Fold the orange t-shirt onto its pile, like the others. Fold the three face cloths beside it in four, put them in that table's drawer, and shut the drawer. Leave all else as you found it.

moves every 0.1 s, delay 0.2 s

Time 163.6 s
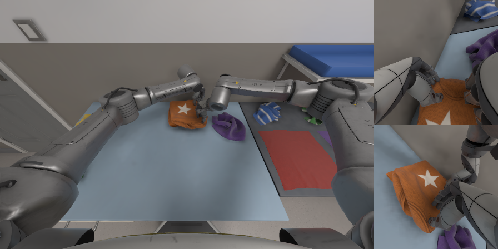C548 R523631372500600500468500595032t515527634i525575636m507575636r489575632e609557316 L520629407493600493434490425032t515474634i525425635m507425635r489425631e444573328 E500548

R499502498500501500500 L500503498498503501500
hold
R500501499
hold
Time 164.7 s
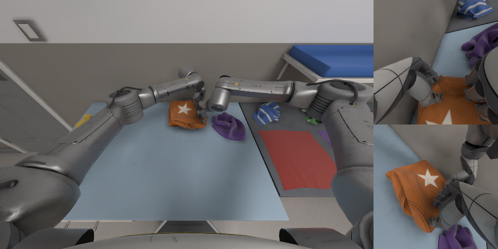C548 R523632373499600501469499595031t515527634i525574635m507575635r489575632e609558317 L520632407490599490430485430031t515474634i525425635m506427635r489425631e451572328 E500548

R500501499 L499501498m500497501
R500501499i500500501m500500501 Lm500496502r500499500
Rt500504499i500501500r500497500 Lm501495502
Rt501509498i500498500m500499500
Rt501512497i499496499m500497499r500496500 Lm501495502
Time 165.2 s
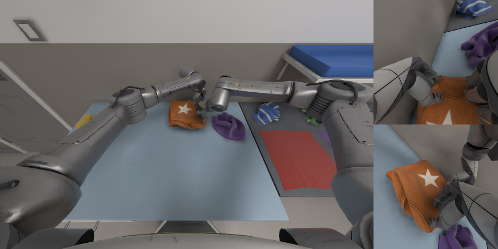C548 R523632373499600501469499595031t515527634i525575635m507575635r489575632e609558317 L520632407489599489430484431031t515474634i525426635m506427634r489425631e452571328 E500548

Rt500508499i500497500m500498499 Lm500495503
Rt500502500 Lm500494503
Rt499498501i500500501
Rt499497501i500501501m500500501r500498500 Lm501493503
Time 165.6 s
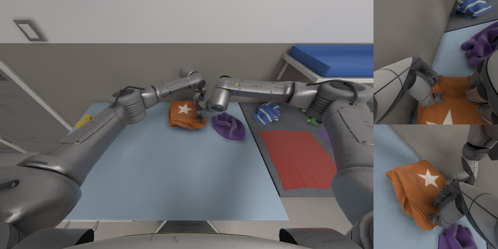C548 R523632373500600501469499595020t517537632i525573634m507573634r489571632e609558317 L520632407489599489430484430031t515474634i525426635m506427634r489425631e452571328 E500548

Rt499497501
Rt499497501 Lm501492503
Rm500499500r500499500
Rt500502500i500498500m500498500 Lt500499500i500501500m500498502r500502500
Rt501515495i499491498m500494498r500499500 L499501498t501496500i500504500m500503501r500505500
Rt503529488i499483495m500490497 Lm500504500
Rt504536482i498479492m499488495r500498500 Lt501496500i500505500m500505500r500505500
Rt502525487i498484494m499491497 L499501497t501496500i500505500m500505500r500505500
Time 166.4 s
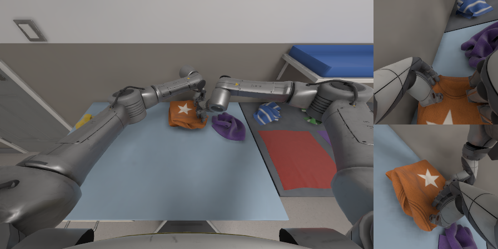C548 R523632373499600501469499595018t516537633i524571635m507571635r489568632e609558317 L520632407489599489430485430029t515473634i525427635m507428635r489427631e451571328 E500548

R499500499t501517492r500497500 Li500505500r500505500
R499500499t500515492i498485494m500497500 Lt501497500i500505500m500504500r500505500
Rt501516492i499483494m500496500r500497500 Lt501496500i500505500m500505500r500505500
Rt501517490i499481493m500496499r500496500 Li500505500r500505500
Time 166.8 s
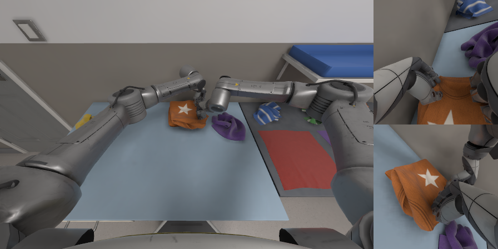C548 R523632372500600500469500595000t520557626i523564633m506559631r489566632e609558317 L520632407489599489430484431019t516468634i525433635m506433635r489434631e451571328 E500548

R499501499t501517490i498481493m500496499 Lt501496500i500506500m500504500r500505500
Rt501518490i496480492m500496499r500497500 Lt501496500i500506500m500504500r500505500
Rt496483508i499503502m501507505 Lt501496500i500506499m500504500r500505500
R499500499t497486508i500499502m501504505r500495500 Lt501496500i499507499m500504500r500506500
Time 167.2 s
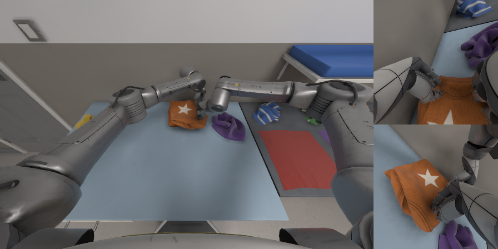C548 R523632373500600500469500595000t520558626i526563634m506556631r489562632e609558316 L520632407489599489430484431011t516465634i525438636m506438635r489439631e451571328 E500548

Rt498489507i501498501m501502504r500494500 Lt501496500i499506499m500505500r500506500
Rt499497503i501496500m500497501r500494500 Lt501495500i500505500r500506500
Rt500502501i500495500m500495500r500494500 Lt501495500i500505499m500505500
Rt501503500i500495500m500495500 L498501498t501494500i500504499m500505500
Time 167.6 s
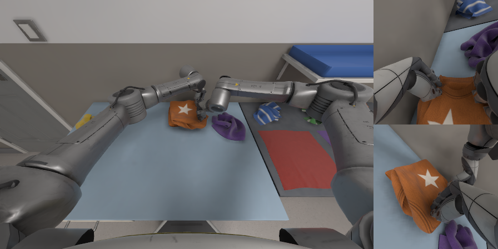C548 R523632373500600500469499595000t518546634i525562635m507558635r489558632e609558317 L520632407489599489430484431001t517461634i525445635m507443635r489445632e451571328 E500548

Ri500495500m500495500 Lt501493500
Ri500493499m500496500 L499500498t501489497i498505498m500503499
Ri500493499 Lt503473489i495514494m499508496
Rt501507498i499494498m500497499 Lt506458479i493521489m499513493
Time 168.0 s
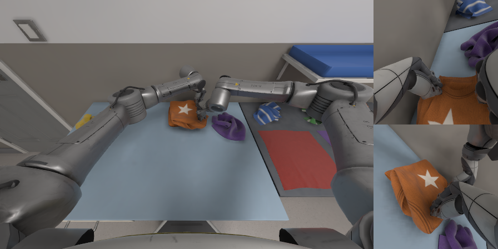C548 R523632373500600501469499595000t518548635i525559636m507554636r489552632e609558317 L520632407489599489430484431000t517460636i526447635m507446636r489449632e451571328 E500548

R499501498t503524490i496486493m499492495 Lt507454475i493525487m498515492
Rt505538480i494478489m498488493 Lt506455475i495526486
Rt506541476i494475487m498487492 L498500499t505460477i493524487m502512493
Rt505539477 Lt505461477i492523488
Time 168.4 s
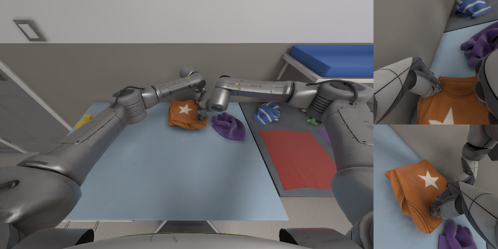C548 R523632373500600501469499595000t518550634i526557636m507552635r489552632e609558317 L520632407489599489430484431000t518453634i525448635m505448635r489449632e451571328 E500548

Rt505538477 Lt505461477
Rt505538477i494474487 Lt505461477
R500502499t505538477 Lt505461477
Rt505538478 Lt505461477
R499501499t505537478 Lt505461477
Rt505537478 Lt505461477
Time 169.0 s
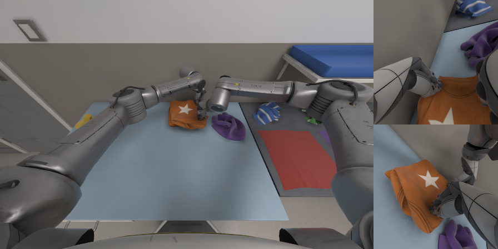C548 R523632373500600500469499595000t519552634i526558636m508551635r489552632e609558317 L520632407489599489430484431000t518453634i526448635m506447636r489449632e452571328 E500548

Rt505537478 Lt505461477
Rt505537478 Lt505461477
Rt505537478 Lt505461477
Rt505537478 Lt505461477
R499502499t505537478 Lt505461477
Rt505537478 Lt505461477
R499501499t505537478 Lt505461477
Rt505537478 Lt505461477
Rt505537478 L499501499t505461477
Rt505537478 Lt505461477
Rt505537478 Lt505461477
Rt505537478 Lt505461477
Rt505537478 Lt505461477
Rt505537478 Lt505461477
Rt505537478 L498500498t505461477
R499497499t505537478 L497496498501501499500t505461477
R498492498t505537478 L496492497502503498500t505461477
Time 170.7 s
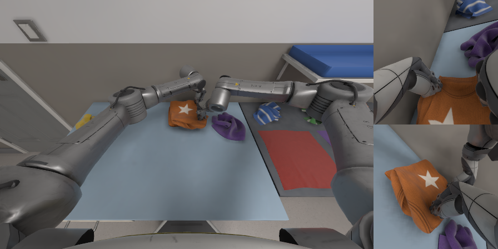C548 R523632373500600500469499595000t519552634i526558636m508551635r489552632e609558317 L520632407489599489430484431000t518453634i526448635m506447636r489449632e451571328 E500548

R497486498t505537478 L495486497503504496500t505461477
R496481498t505537478 L493482496504505496500t505461477
R494480498t505537478 L492481496503506496500t505461477
R493481498499501500500t505537478 L492482497502505496500t505461477
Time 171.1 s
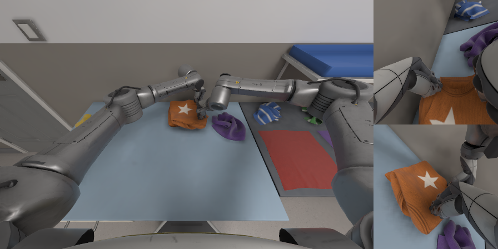C548 R522628372500600500470500595000t519552634i526558636m508551635r489552632e609555316 L519628406492599493426489433000t518453634i526448635m506447636r489449632e444571328 E500548

R494486498t505537478 L493486498502503497500t505461477
R496492499500501500500t499495501i499496499m499502500r500502500 Lt505461477
Rt499494501m499503500r500504500 L499497498t505461477
Rm499503500 Lt505461477
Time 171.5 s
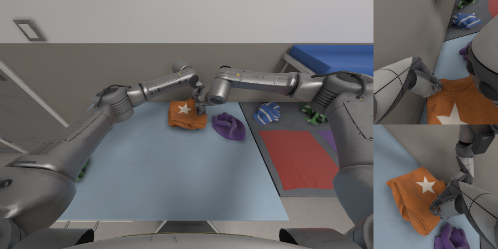C548 R520621372500600499470500596000t519552634i526558637m508551635r489552632e608552317 L517622406496600497422495438000t518454634i526448635m506447636r489449632e438570328 E500548

Lt505461477
Rt500504498i498493497m500501500 Lt505461477
R499499499t501505498 Lt505461477
Rt500502499i498495498m500502501 Lt505461477
Rt500499500i499496499m499503502 Lt505461477
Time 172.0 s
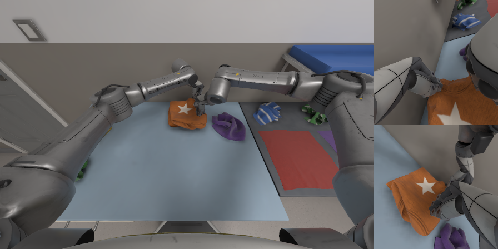C548 R520621372500600500471500596000t518549634i526557636m506552634r489555632e608552317 L517622406496600497422494438000t518454634i526448635m506447636r489449632e438570328 E500548

Ri499496499m499503501 Lt505461477
Ri499496499 Lt505461477
Rt500500499 Lt505461477
Rt500502499 Lt505461477
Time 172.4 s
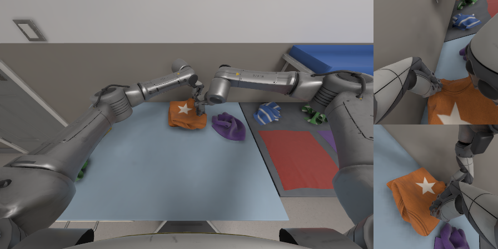C548 R520621372500600500471500596000t518547634i526557636m505553635r489556632e608552317 L517622406496600497422494438000t518454634i526448635m506447636r489449632e438570328 E500548

Lt505461477
R503499498502498501500t500497500i500502500m500505501r500505500 Lt505461477
R508499496504495503500t498486501i502511501m500510501r500512500 Lt505461477
R512500495506492504500t496477500i502519501m501521501r500516500 Lt505461477
R515500494508489505500i501523501m501517500r500518500 Lt505461477
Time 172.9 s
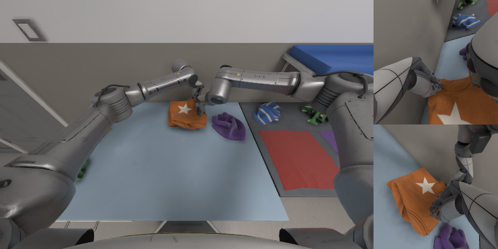C548 R521621372499600501469498595000t518545634i526557636m505557635r489558632e609552317 L517622406496600497422495438000t518454634i526448635m506447636r489449632e438570328 E500548

R516500494509488506500i498513499m501513500 Lt505461477
R516500495509488506500 Lt505461477
R514502495508488506500i498499498 Lt505461477
R513502496508489506500 Lt505461477
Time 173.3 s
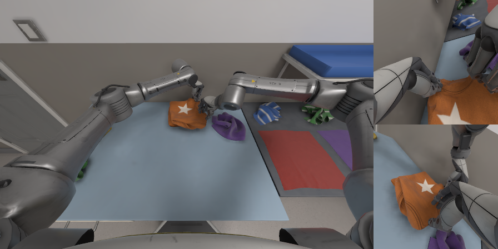C548 R528621370489598514453483587038t514524634i525579636m506577636r489578632e622554307 L517622406496600497422494438000t518454634i526448635m506447636r489449632e438570328 E500548

R511502497509489506500t500500501 Lt505461477
R510503497509488505500 Lt505461477
R509504497508488506500 Lt505461477
R508503497508488506500t500501500e504486496 Lt505461477
